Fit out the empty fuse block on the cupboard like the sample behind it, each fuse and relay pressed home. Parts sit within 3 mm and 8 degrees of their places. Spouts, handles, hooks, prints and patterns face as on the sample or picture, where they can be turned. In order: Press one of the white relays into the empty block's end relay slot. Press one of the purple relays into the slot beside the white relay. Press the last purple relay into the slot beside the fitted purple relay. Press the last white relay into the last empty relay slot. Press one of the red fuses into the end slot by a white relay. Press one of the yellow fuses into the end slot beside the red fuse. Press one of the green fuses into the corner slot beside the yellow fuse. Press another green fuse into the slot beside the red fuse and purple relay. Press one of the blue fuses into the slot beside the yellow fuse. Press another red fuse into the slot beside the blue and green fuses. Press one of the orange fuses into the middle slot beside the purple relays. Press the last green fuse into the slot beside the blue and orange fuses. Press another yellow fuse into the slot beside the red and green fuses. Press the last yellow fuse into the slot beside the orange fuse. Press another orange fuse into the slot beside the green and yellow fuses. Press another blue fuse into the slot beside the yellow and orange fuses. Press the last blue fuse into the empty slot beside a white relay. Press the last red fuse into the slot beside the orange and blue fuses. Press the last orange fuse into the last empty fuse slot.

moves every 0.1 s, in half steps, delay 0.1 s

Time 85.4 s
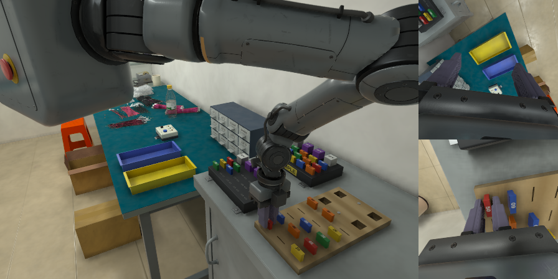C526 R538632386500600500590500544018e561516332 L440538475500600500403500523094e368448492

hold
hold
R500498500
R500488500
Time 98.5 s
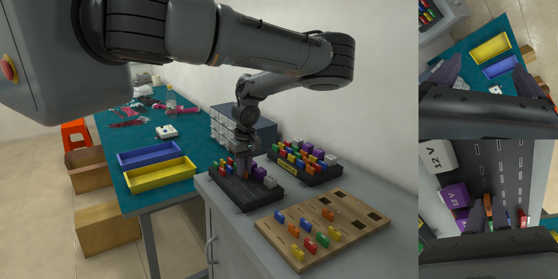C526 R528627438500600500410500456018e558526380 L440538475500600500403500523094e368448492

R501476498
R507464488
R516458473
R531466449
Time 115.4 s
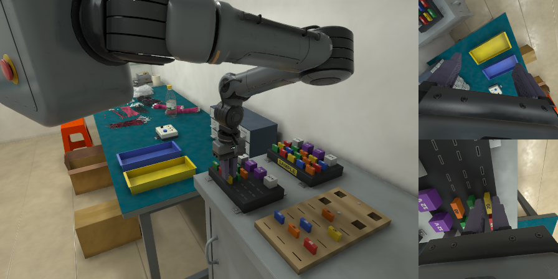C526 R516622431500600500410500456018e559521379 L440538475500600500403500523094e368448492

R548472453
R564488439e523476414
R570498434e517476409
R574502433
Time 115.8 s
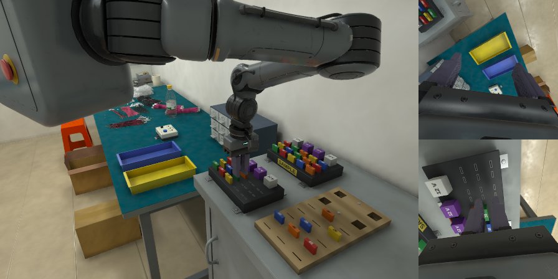C526 R527617420500600500410500456018e563516362 L440538475500600500403500523094e368448492

R574504431
R574504431
R572504433
R572504433
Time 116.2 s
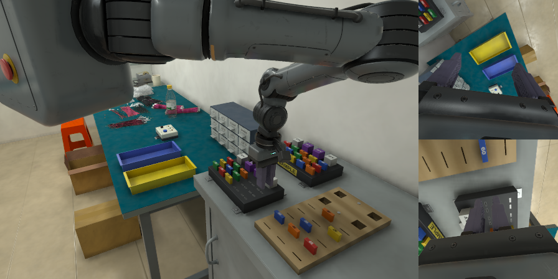C526 R544618405500600500410500456018e563514341 L440538475500600500403500523094e368448492

R574504431
R574502431
R574502431
R574506433
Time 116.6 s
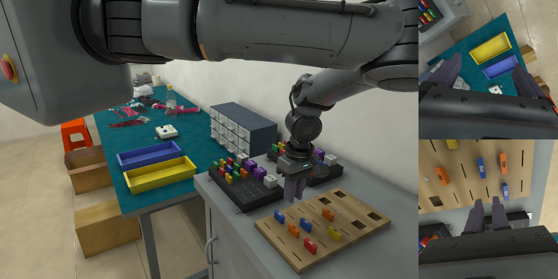C526 R560619390500600500410500455018e560512325 L440538475500600500403500523094e368448492

R572508433
R564516441
R550532453
R530544472e504502507
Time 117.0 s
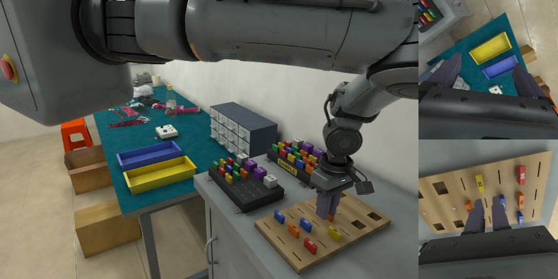C526 R575622376500600500410500456018e557512318 L440538475500600500403500523094e368448492

R512548489
R504540499
R500528498
R500514500
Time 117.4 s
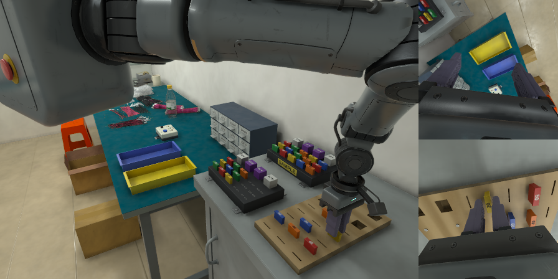C526 R578631374500600500410500456018e558513322 L440538475500600500403500523094e368448492

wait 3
R500500500500500500482
R500500500
hold
hold
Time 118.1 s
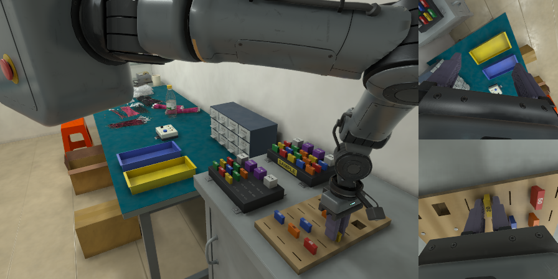C526 R578632374500600500410500456018e558513322 L440538475500600500403500523094e368448492

hold
hold
R500494500
R500482500
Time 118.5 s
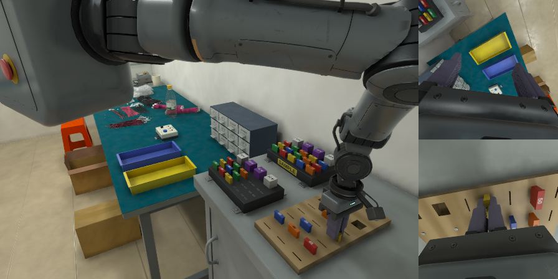C526 R578632374500600500410500455009e558513322 L440538475500600500403500523094e368448492

R499464502
R492444508
R479438526
R462448548
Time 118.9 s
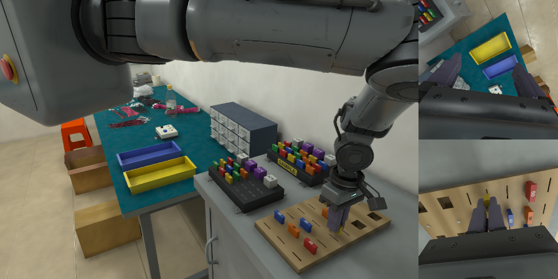C526 R577624375500600500410500456009e557511318 L440538475500600500403500523094e368448492

R448464566
R438482577
R433492580
R433496582e523504577
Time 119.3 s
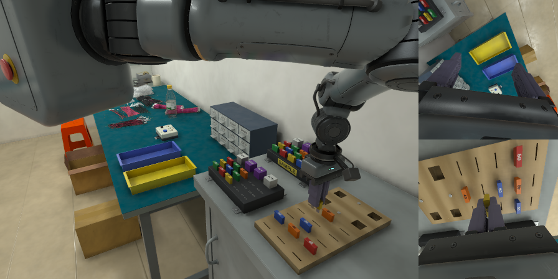C526 R566616388500600500410500456009e559511324 L440538475500600500403500523094e368448492

R435498579e520504584
R435496581e516508583
R435494579e511508588
R435494581e507506589
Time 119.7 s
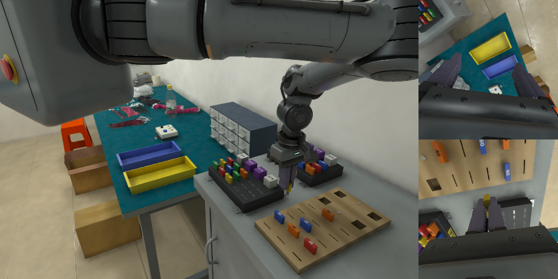C526 R552615406500600500410500455009e564512342 L440538475500600500403500523094e368448492

R436500577e500512593
R439510572e493516592
R452522559e491518574
R470536538
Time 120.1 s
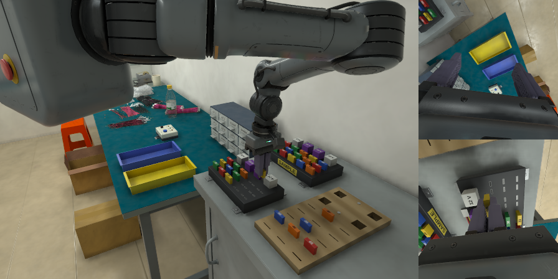C526 R536616425500600500410500455009e563516366 L440538475500600500403500523094e368448492

R486536518
R495526505
R500514500
hold
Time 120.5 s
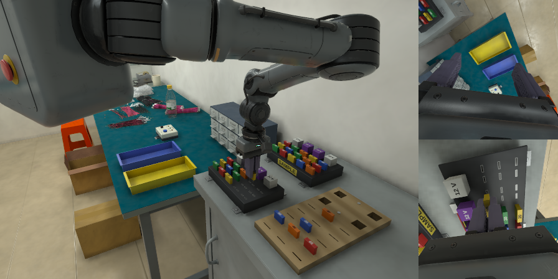C526 R533623428500600500410500455009e562519370 L440538475500600500403500523094e368448492

hold
hold
R500504500
R500506500
R500508500
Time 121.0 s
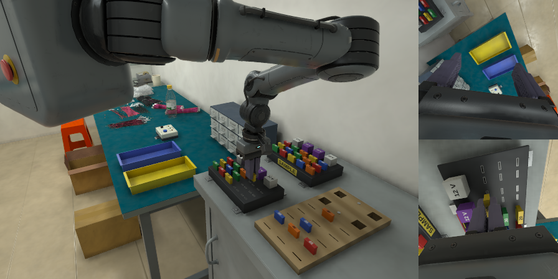C526 R533623428500600500410500456009e562520370 L440538475500600500403500523094e368448492

R500512500
R500518500
R500524500
R500528500
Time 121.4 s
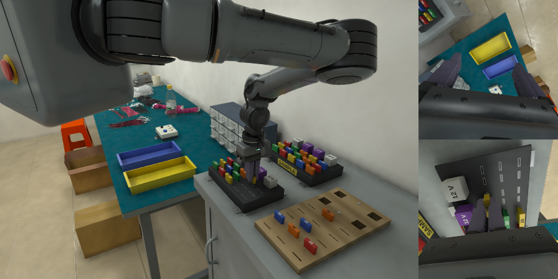C526 R533626428500600500410500455009e561521371 L440538475500600500403500523094e368448492

R500526500
R500524498
hold
R500510498
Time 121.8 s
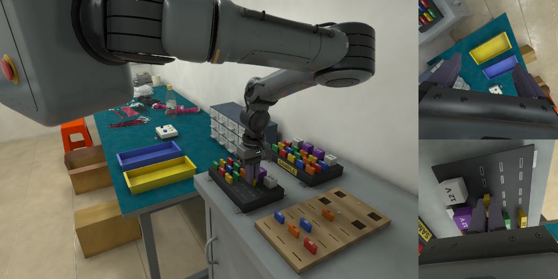C526 R533627428500600500410500455009e561522371 L440538475500600500403500523094e368448492

R500502500
R500500500
hold
hold
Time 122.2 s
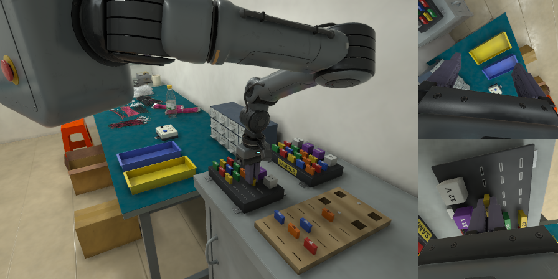C526 R533627428500600500410500456009e561522371 L440538475500600500403500523094e368449492

hold
R500500500500500500510
R500500500500500500509
hold
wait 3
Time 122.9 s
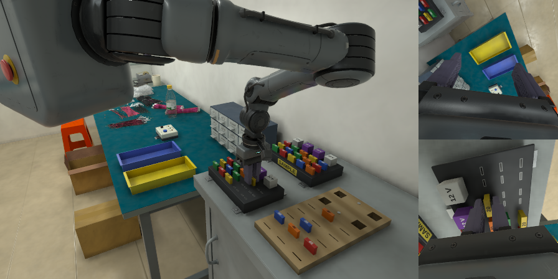C526 R533627428500600500410500456018e561522371 L440538475500600500403500523094e368448492

R500492500
R500480500
R507468494
R519458485
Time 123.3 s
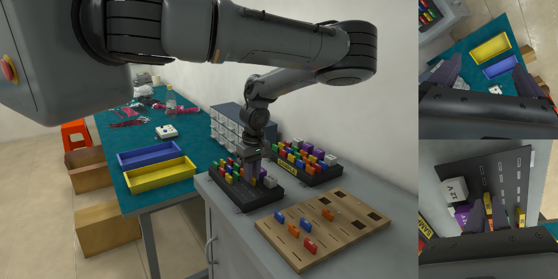C526 R534623428500600500410500456018e562520369 L439538475500600500403500523094e368448492

R540460470e512466456
R563476452
R578492438
R585502432
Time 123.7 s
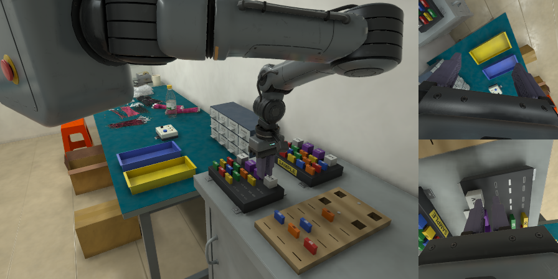C526 R546618418500600500410500456018e564514356 L440538475500600500403500523094e368448492

R586504432
R585504432e495486429
R585506432e493484438
R587506434
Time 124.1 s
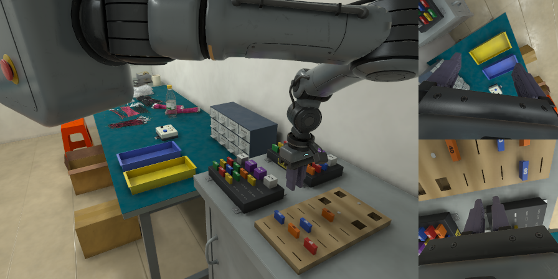C526 R563618405500600500410500455018e564513343 L440538475500600500403500523094e368448492

R580516438
R565530447
R545542465
R522550482
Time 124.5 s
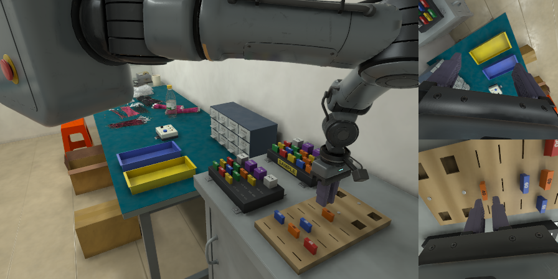C526 R580625392500600500410500455018e562513334 L440538475500600500403500523094e368448492

R505546497
R500532500
R500516500
R500506500
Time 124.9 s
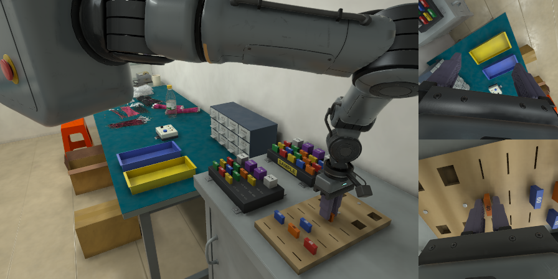C526 R581632391500600500410500456018e562516336 L440538475500600500403500523094e368448492

hold
hold
R500500500500500500482
hold
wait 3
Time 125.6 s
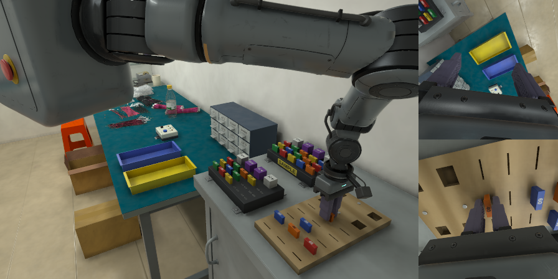C526 R581632391500600500410500456010e562516336 L440538475500600500403500523094e368448492

hold
R500498500
R500486500
R500472502
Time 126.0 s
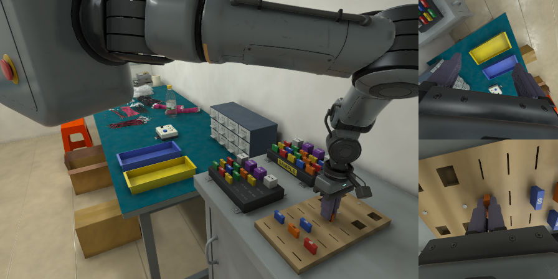C526 R581631391500600500410500455009e562516336 L440538475500600500403500523094e368448492

R495456503500494500500
R487444507500484500500
R473446517500466500500e500476492
R459458526500448500500e503478505
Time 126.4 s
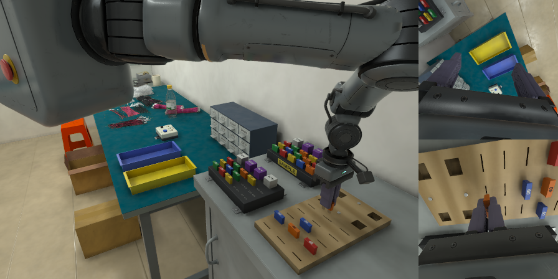C526 R578620393500600500417500444009e562511332 L440538475500600500403500523094e368448492

R449474535500428500500
R444486534498410500500
R443492536500400500500
R441496537500396502500
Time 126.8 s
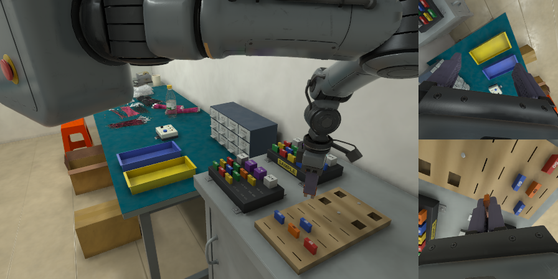C526 R566616401500600500469500405009e563510337 L440538475500600500403500523094e368448492

R441498537500396502500e507490539
R443498536500394500500
R443496536500394500500
R441496537500394500500
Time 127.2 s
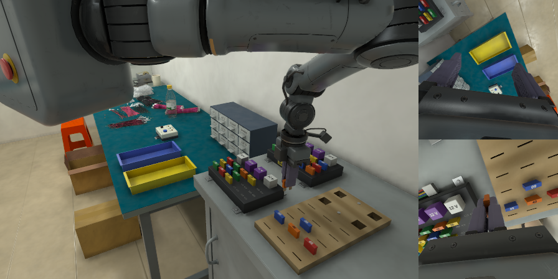C526 R553615408500600500547500412009e564508347 L440538475500600500403500523094e368448492

R443496538500394500500e503488557
R441498537500394500500
R443496536500394502500
R442498534500396502500
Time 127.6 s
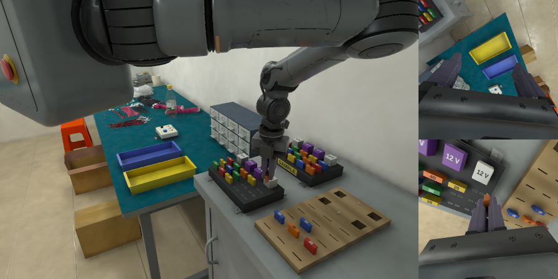C526 R540615417500600500597500474009e564506359 L440538475500600500403500523094e368448492

R443504536500408500500
R444514534500420500500e491500566
R457528527500440500500e489506558
R474538519500458500500
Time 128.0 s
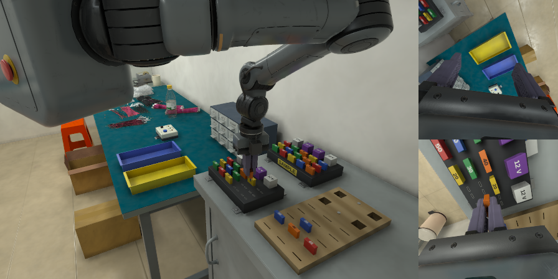C526 R528618424500600500594500534009e562507373 L440538475500600500403500523094e368448492

R486534510500476500500
R497522503
hold
R500502500
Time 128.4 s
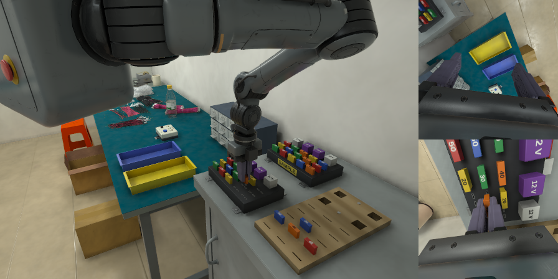C526 R526623425500600500590500544009e561510377 L440538475500600500403500523094e368448492

hold
hold
R500502500
R500504500
R500508500
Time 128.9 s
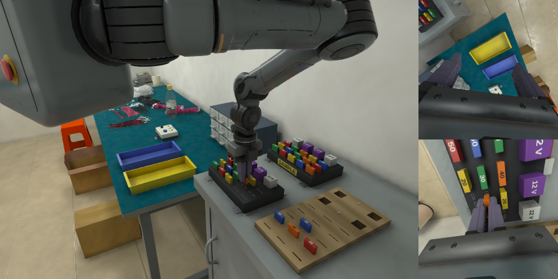C526 R526623425500600500590500544009e561510377 L440538475500600500403500523094e368448492

R500512500
R500518500
R500524500
R500528498
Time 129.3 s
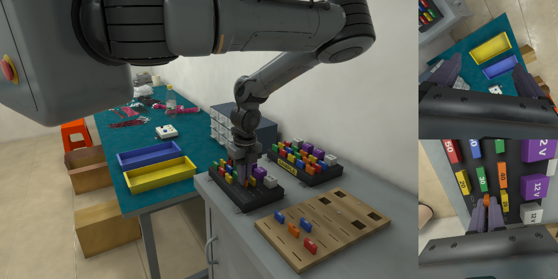C526 R526626425500600500590500544009e561512378 L440538475500600500403500523094e368448492

R500526498
R500524498502500500500
R500518498
R500510498500500500500
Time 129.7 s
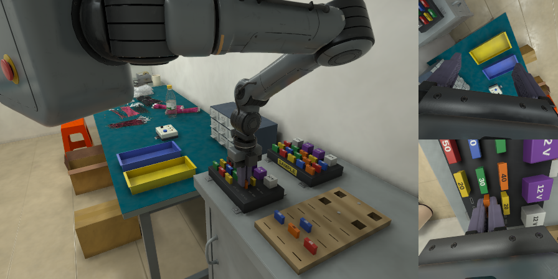C526 R526627425500600500590500544009e561513377 L440538475500600500403500523094e368448492

R500502498
R500500498
hold
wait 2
R500500498500500500510
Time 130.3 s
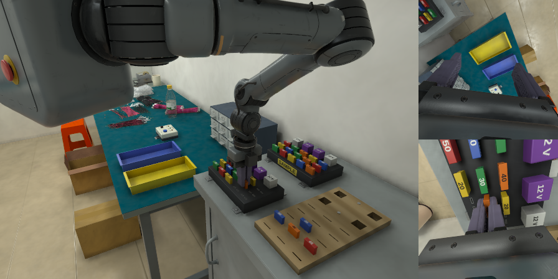C526 R526627425500600500590500544009e561513377 L440538475500600500403500523094e368448492

R500500498500500500509
hold
hold
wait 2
R500494502
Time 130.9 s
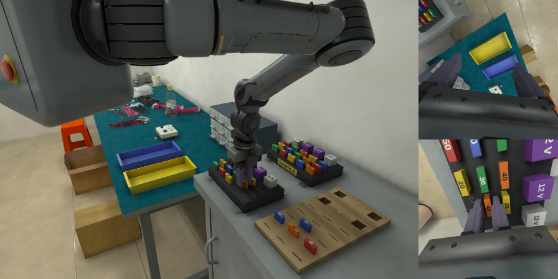C526 R526627425500600500590500544018e561513377 L440538475500600500403500523094e368448492

R500482502
R503470497
R509460487
R519462467
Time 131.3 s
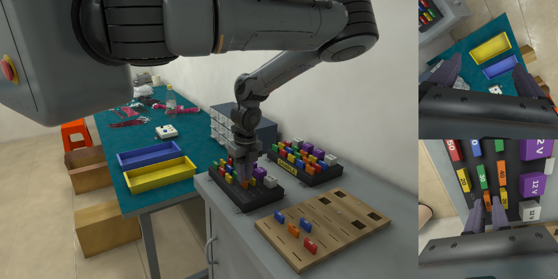C526 R527621424500600500590500544018e562509374 L440538475500600500403500523094e368448492

R534474443
R543490424e514502396
R548500417
R549508414e498512387
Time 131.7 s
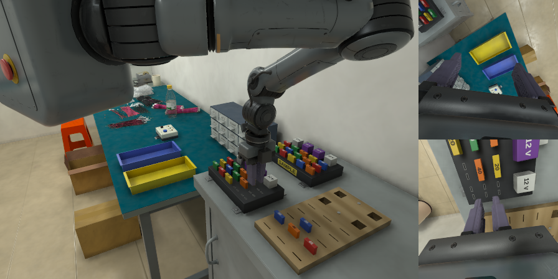C526 R536618408500600500590500544018e565508354 L440538475500600500403500523094e368448492

R549512414e489514387
R543522424
R535536442
R522546464
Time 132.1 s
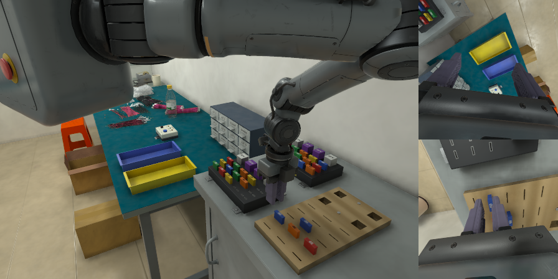C526 R546623392500600500590500544018e562511334 L440538475500600500403500523094e368448492

R508548484
R501540498
R500526502e499520504
R500514500
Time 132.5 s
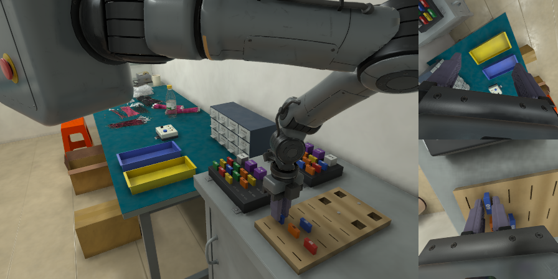C526 R547632390500600500589500545018e562515335 L440538475500600500403500523094e368448492

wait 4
R500500500500500500482
hold
hold
hold
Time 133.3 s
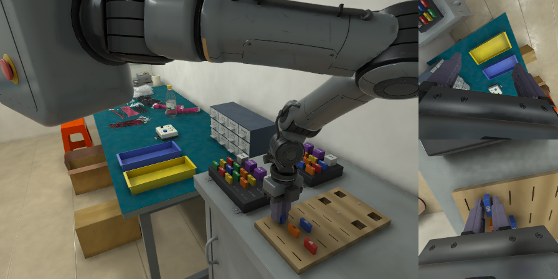C526 R547632390500600500590500544018e562515334 L440538475500600500403500523094e368448492

hold
hold
R500494500
R500482500
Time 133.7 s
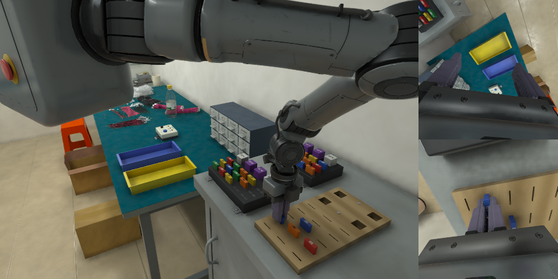C526 R547632390500600500590500544009e562515334 L440538475500600500403500523094e368448492

R500472502500502500500
R499464502500506500500
R495460505500516500500
R490460511500532500500
